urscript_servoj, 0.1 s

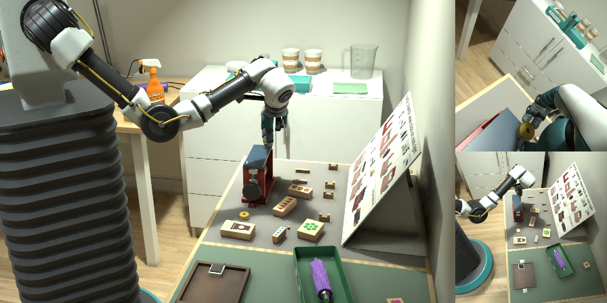R joints 35 17 78 49 -97 -60, 545 -258 136, 0 0 -100, 41 91 0, 20, tips 14 30 124, 24 65 125, 7 64 124, -10 40 62, -21 40 56. Torso joints 424. Base. Camera -116 -1439 728, 37 83 -42, 90 -43 -4
servoj([0.6050, 0.2940, 1.3700, 0.8597, -1.6925, -1.0499])
rq_move(203)
set_thumb([0.014, 0.030, 0.124])
set_index([0.024, 0.065, 0.125])
set_middle([0.007, 0.064, 0.124])
set_ring([-0.010, 0.040, 0.062])
set_little([-0.021, 0.040, 0.056])
set_torso([0.424])
set_base([0.000, 0.000, 0.0000])

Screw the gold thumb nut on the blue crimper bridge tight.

servoj([0.4494, 0.2546, 1.6007, 0.6183, -1.5060, -0.5573])
rq_move(244)
set_thumb([0.017, 0.047, 0.119])
set_index([0.023, 0.055, 0.122])
set_middle([0.006, 0.057, 0.122])
set_ring([-0.010, 0.040, 0.061])
set_little([-0.021, 0.039, 0.054])
set_base([0.000, 0.000, 0.0003])
